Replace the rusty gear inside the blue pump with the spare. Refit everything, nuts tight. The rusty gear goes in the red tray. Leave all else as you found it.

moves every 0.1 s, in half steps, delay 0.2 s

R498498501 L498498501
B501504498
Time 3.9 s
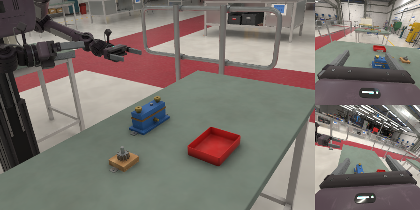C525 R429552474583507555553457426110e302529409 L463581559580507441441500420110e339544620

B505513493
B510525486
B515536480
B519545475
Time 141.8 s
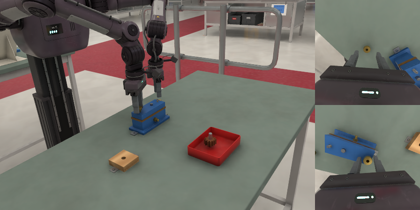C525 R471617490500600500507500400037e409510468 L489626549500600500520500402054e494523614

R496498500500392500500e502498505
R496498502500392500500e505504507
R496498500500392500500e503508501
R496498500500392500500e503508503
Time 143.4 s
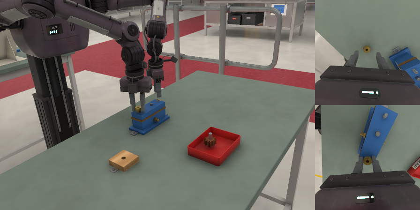C525 R471617490500600500591500458026e408514466 L489626549500600500520500402054e494523614

R496500500500608500500
R496500500499608498500
R496500500499608498500e499516498
R496500500500608500500e503502503
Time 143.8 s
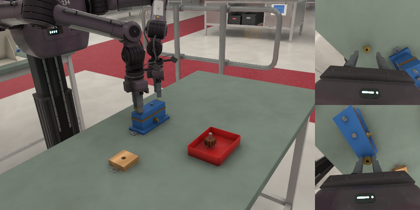C525 R471617490500600500531500405026e407521464 L489626549500600500520500402054e494523614

R496500500500608500500e503504503
R496500500500608500500e503500503
R496500500500608500500e504496505
R496500500500608500500
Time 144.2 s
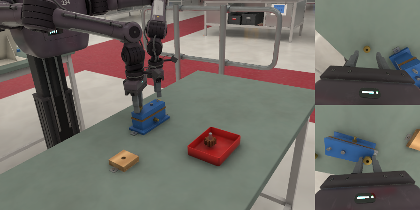C525 R471617490500600500451500413026e407521463 L489626549500600500520500402054e494523614

R496500502500608500500e503506503
R496500502500608500500e504502505
R496500502500608500500e504502505
R496500502500608500500e504498505
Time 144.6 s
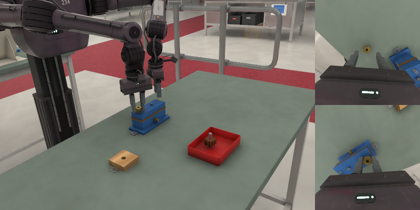C525 R471617490500600500401500486026e407521463 L489626549500600500520500402054e494523614

R496500502500608500500e504500505
R496500502500608500500e503504503
R498500501500608500500e504504505
R498500501500608500500e504506505
